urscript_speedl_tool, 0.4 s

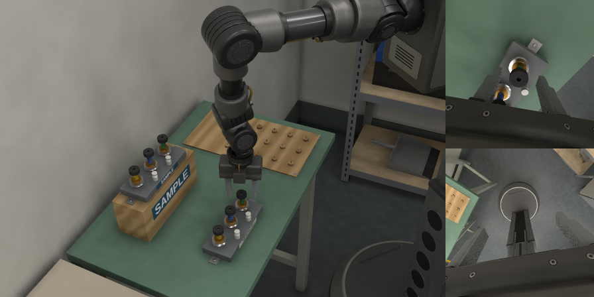R 556 647 1512, 0 100 0, 93 0 37, 110. L -2 1052 1066, 0 100 1, 99 0 -14, 56. Base. Camera 1125, -3 64 77, 100 5 0

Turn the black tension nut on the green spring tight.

speedl(in_tool([0.000, 0.000, 0.000, 0.00, 0.00, 0.00]), a=5) # right
rq_move(0) # right
speedl(in_tool([0.001, -0.002, -0.148, 0.00, 0.00, 0.00]), a=5) # left
rq_move(111) # left
set_base([0.000, 0.000, 0.000])
